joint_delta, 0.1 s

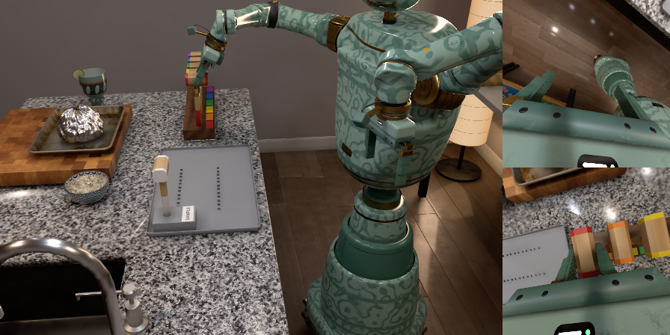R joints 99 70 -85 113 100 -99 90, 509 -381 222, 47 -14 -87, -28 -96 1, 34. L joints 18 135 -13 127 153 -81 41, 297 402 273, 0 0 -100, 0 -100 0, 110. Torso joints 386. Base. Camera 870 1189 837, -28 -81 -52, -94 34 -2

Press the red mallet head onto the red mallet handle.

R480498497494472526491490 L501500499500500500500500 B500500500
